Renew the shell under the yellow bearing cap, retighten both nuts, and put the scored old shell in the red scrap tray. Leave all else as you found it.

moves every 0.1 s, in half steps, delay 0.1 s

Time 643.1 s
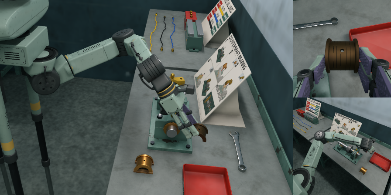C533 R553660443561577481471500404052e490628540

R523544386500510497500e534522405
R521552387500508497500e528528408
R522558391497508497500e525536407
R517560414497506497500e517536429
R511558444e510530456
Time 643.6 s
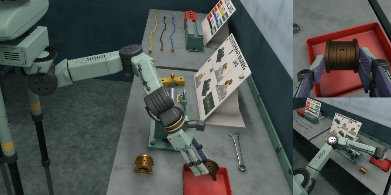C533 R558674415560576477465500406052e497635516

R505540475499502498500
R502518493
hold
hold
R500516503
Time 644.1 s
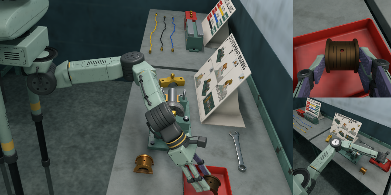C533 R559679411561576476464500407052e498638513

R501534502
R501544502
R500540503
R498532501
R498522501
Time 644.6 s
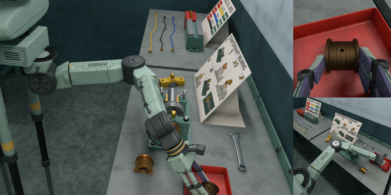C533 R559689412561576476464500407052e499643514

R500510500
hold
hold
hold
R500500500500500500515
R500500500500500500514
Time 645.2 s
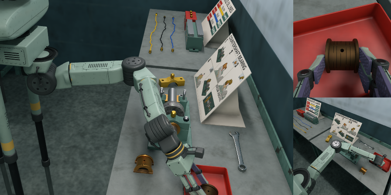C533 R559690412561576476464500407052e499644514

hold
hold
R500498500
R500478500
R500456500
